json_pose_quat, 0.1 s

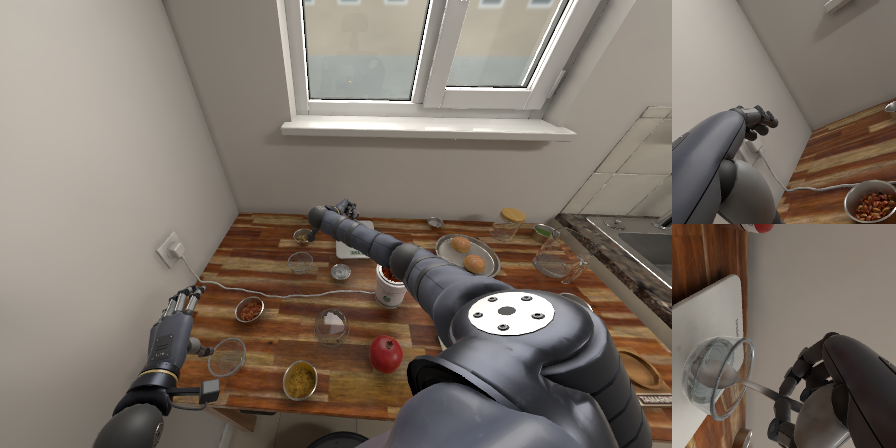R 610 -520 117, -38 -76 -53, 90 -44 0, 0, tips 18 35 106, 19 54 108, 7 44 65, -10 42 58, -21 41 53. L 497 44 173, 54 -37 -76, -73 24 -64, 96, tips 15 23 117, 21 -117 117, 4 -117 118, -13 -118 115, -27 -112 97. Base. Head -37 41. Camera 118 -51 682, 60 -45 -66, -60 -80 0
{"right": {"position": [0.610, -0.520, 0.117], "rotation": [0.253, 0.743, 0.463, -0.411], "gripper": 0.000, "thumb": [0.018, 0.035, 0.106], "index": [0.019, 0.054, 0.108], "middle": [0.007, 0.044, 0.065], "ring": [-0.010, 0.042, 0.058], "little": [-0.021, 0.041, 0.053]}, "left": {"position": [0.497, 0.044, 0.173], "rotation": [0.127, -0.523, 0.778, -0.323], "gripper": 0.096, "thumb": [0.015, 0.023, 0.117], "index": [0.021, -0.117, 0.117], "middle": [0.004, -0.117, 0.118], "ring": [-0.013, -0.118, 0.115], "little": [-0.027, -0.112, 0.097]}, "base": [0.000, 0.000, 0.000], "head": [-0.640, 0.717]}

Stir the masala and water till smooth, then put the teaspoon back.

{"right": {"thumb": [0.018, 0.040, 0.104], "index": [0.020, 0.049, 0.106], "ring": [-0.010, 0.043, 0.057]}, "left": {"little": [-0.028, -0.114, 0.095]}}
